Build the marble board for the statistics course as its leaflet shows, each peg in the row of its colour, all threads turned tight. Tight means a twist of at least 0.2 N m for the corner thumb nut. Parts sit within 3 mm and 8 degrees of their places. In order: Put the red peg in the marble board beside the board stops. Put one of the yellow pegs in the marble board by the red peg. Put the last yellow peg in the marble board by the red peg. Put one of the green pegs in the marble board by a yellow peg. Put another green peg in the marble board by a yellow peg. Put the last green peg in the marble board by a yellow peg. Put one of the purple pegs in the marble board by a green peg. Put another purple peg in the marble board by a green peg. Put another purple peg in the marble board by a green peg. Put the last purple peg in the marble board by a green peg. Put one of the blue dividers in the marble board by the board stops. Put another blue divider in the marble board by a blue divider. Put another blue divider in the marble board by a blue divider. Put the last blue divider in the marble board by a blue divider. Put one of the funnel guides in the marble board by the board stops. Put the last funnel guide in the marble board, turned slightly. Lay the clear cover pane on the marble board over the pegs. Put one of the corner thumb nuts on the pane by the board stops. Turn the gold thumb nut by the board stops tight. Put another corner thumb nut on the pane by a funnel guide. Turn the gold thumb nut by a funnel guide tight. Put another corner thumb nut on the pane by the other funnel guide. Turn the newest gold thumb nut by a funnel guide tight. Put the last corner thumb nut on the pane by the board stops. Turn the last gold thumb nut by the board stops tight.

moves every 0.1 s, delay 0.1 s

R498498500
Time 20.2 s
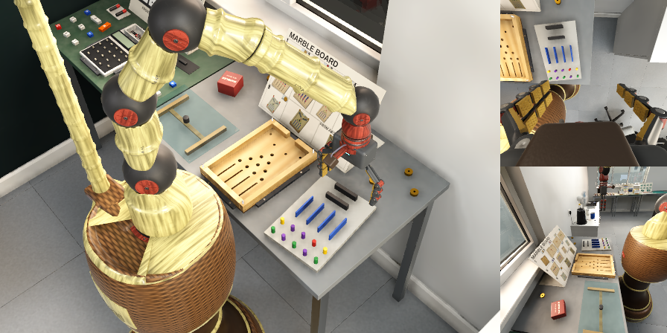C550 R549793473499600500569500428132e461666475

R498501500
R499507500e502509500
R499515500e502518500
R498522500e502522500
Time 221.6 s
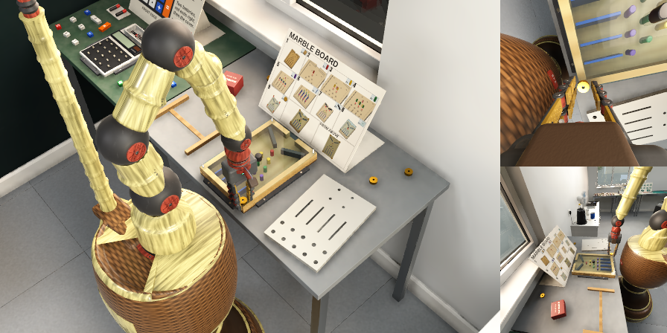C550 R480861518500600500580500560033e451695494

R499498499500441499500
R500498499500442500500
R500499499500442500500
R500499499500445500500
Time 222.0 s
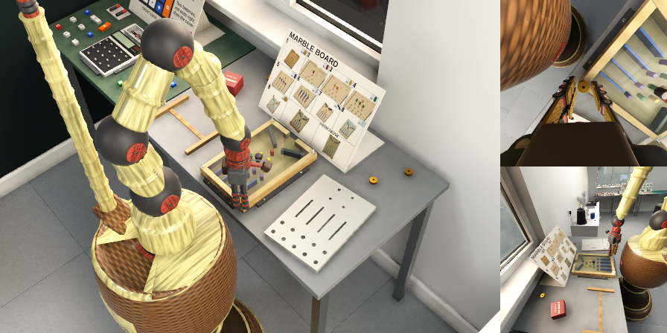C550 R479861518500600500493500600033e451695494

R500499499500465500500
hold
hold
hold
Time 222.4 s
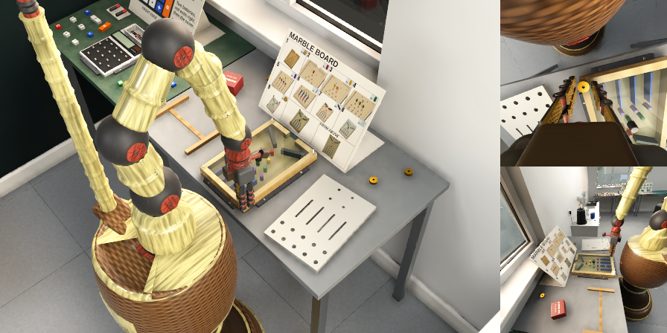C550 R479861518500600500453500588033e451695494

R500498498500500500486
hold
hold
R499499500500501500500
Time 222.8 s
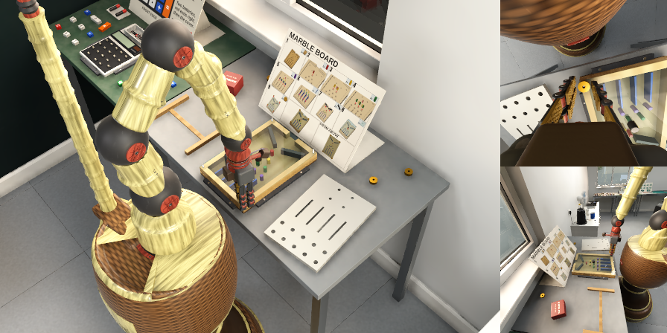C550 R479861518500600500453500588033e451695494

R499499500500502500500
R500499499500506500500
R500499498501525500500
R500499499501547500500
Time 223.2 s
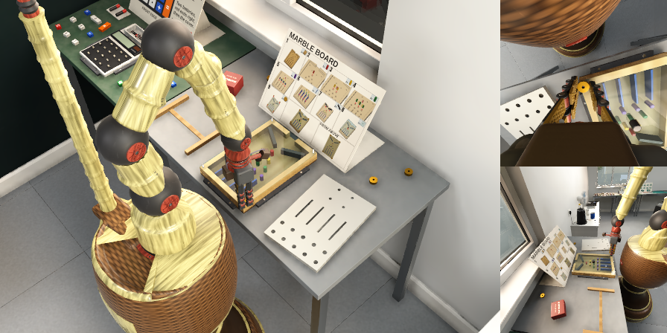C550 R479861518500600500469500595023e451695494

R500499499500557500493
R500499499500558500504
R500499499500558500500
R500499499500558500500
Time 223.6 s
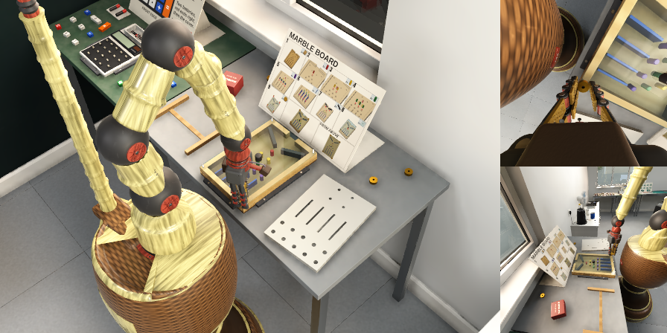C550 R479861518500600500543500590023e451695494

R500499499501558500500
R500499499501558500500
R500499499501559500500
R499499499501559500500
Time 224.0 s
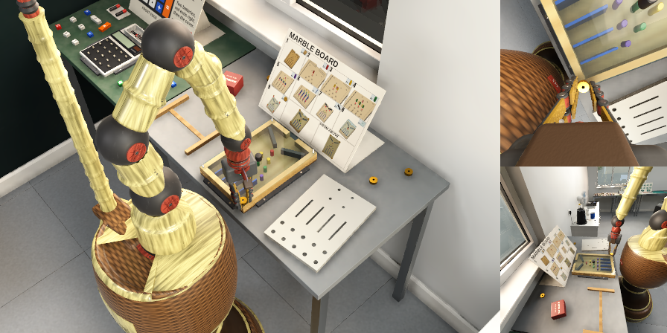C550 R480861518500600500599500513023e451695494

R499499499501558500500
R499499499501558500500
R500499499500558501500
R500499500500558501500
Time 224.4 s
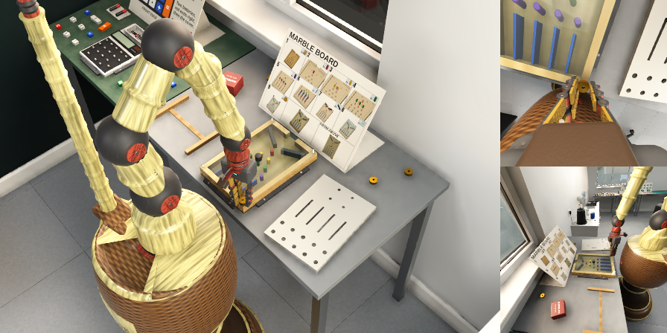C550 R479861518501600500580499440023e451695494

R500499500501559500500
R500499500501559500500
R500499500501558500500
R500499500501558500500
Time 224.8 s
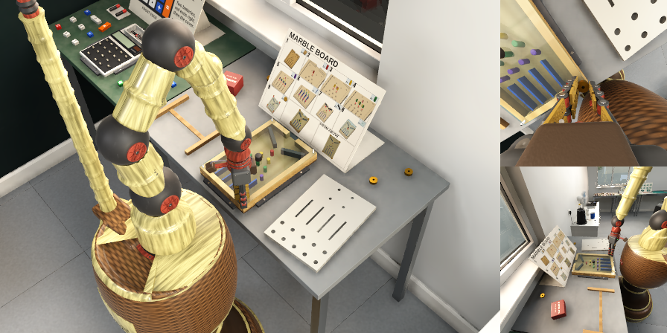C550 R479861518500600499504499400023e451695494

R500499500501558500500
R500499500501556500500
R500499500501545500500
R501499500501533499500
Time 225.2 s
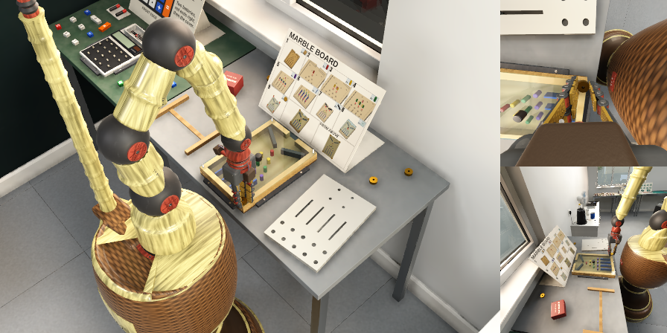C550 R479861518500600500428499430023e452695494

R501499500500528499500
R501499500500526500500
R501499500501526500500
R501499499501526500500
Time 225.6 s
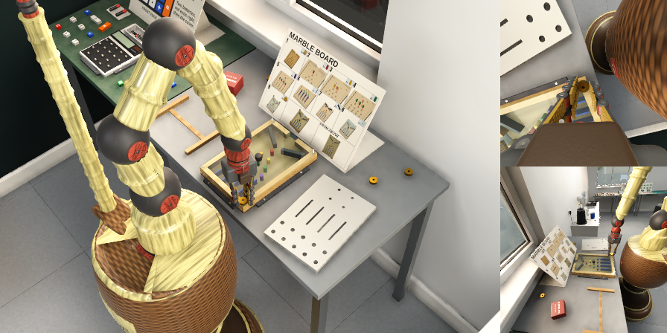C550 R479861518500600500404499471023e452695495

R501499499500526499500
R501499499500525499500
R501499499501520500500
R501498499501513500500
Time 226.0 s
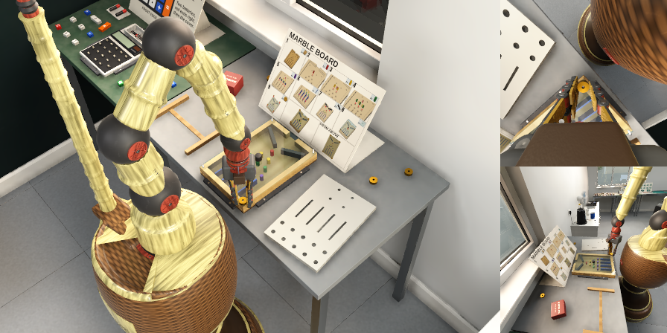C550 R479862518500600500400500503023e452695495

R501498499500510500500
R501498499500509500500
R501498499500509500500
R501498498500509500500
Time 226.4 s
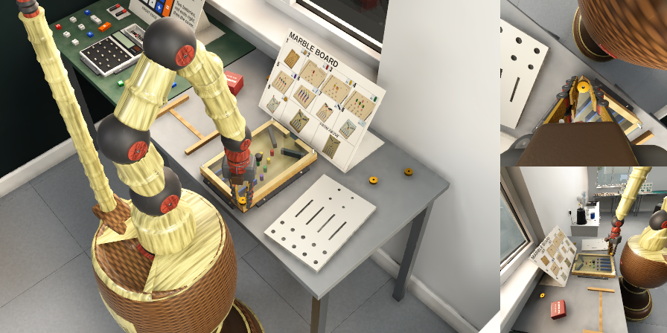C550 R479862518500600500402500519023e452695495

R500498498500509500500
R500497498500509499500
R500497498500509499500
R500498498500509500500
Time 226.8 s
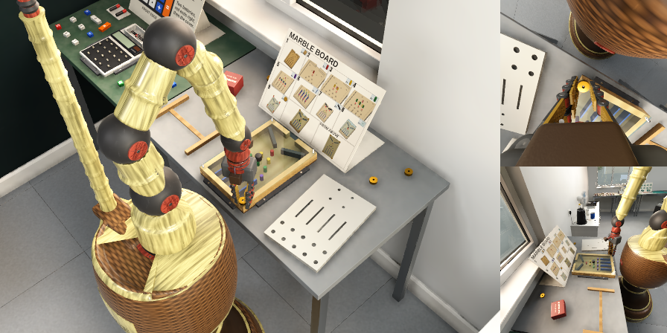C550 R479862519500600500405500531023e452695495

R500498498500509500500
R500498498500510500500
R500498498500517500500
R500498498500522500500
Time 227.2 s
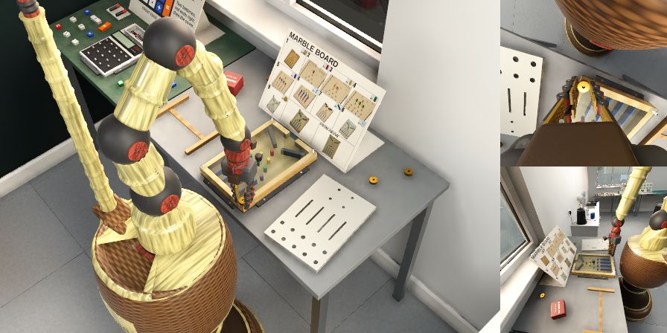C550 R479862518500600500410500544023e452695495

R500499499500492500500
R500499499500483500500
hold
hold
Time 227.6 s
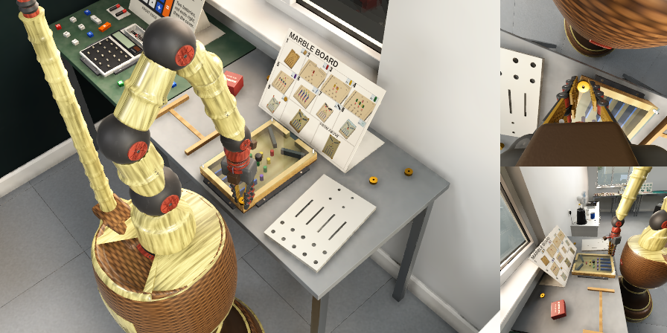C550 R479862519500600500410500543023e452695495

hold
R500498499500499500518
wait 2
R500497498
hold
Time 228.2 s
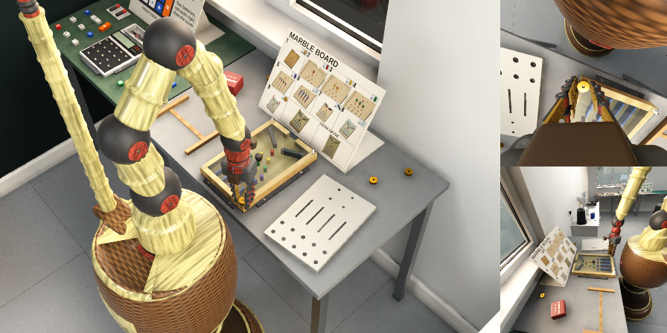C550 R479862519500600500409500543028e452695495

hold
R500498499
hold
R500495499
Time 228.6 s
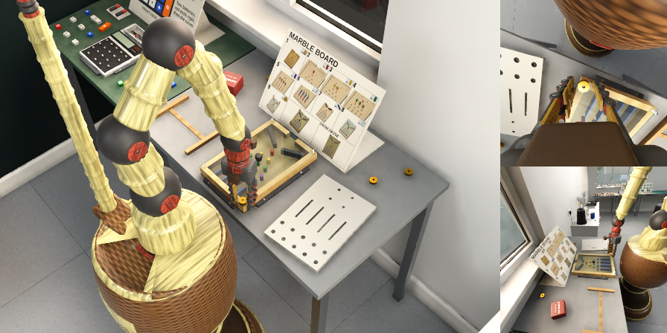C550 R479861518500600500409500542041e451694494

R499491499
R500486499
R504483500500497500500
R515485502500489500500
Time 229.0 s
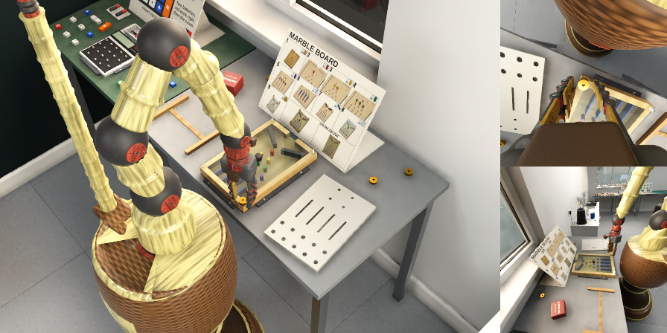C550 R479858518500600500409500542041e448692492

R528490505500479500500
R545494509500467500500
R557497512500457500500
R563499513499452500500
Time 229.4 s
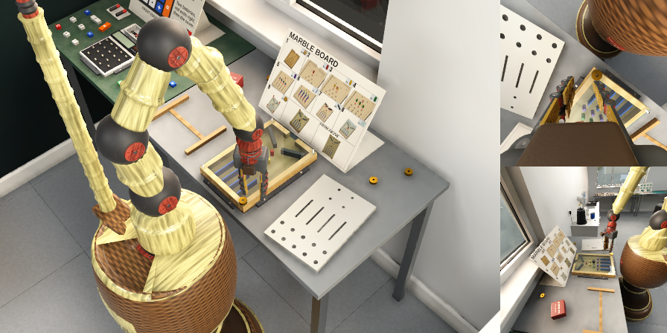C550 R491853521500600501401500512041e452692492

R564499513499451499500
R564498512500450498500
R563498512501450498500
R564498513500450499500
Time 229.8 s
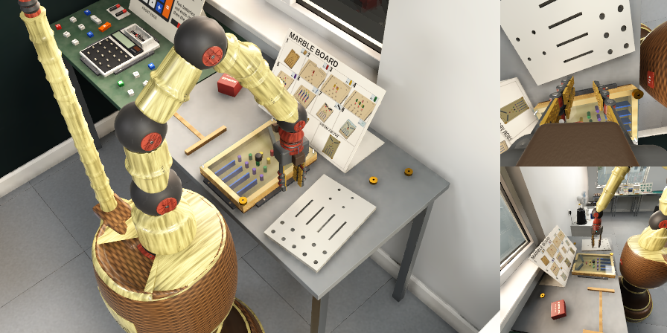C550 R519854527499600500418499442041e469698498

R564498513500450499500
R564498514500451498500
R563499513500451498500
R563498514500450498500
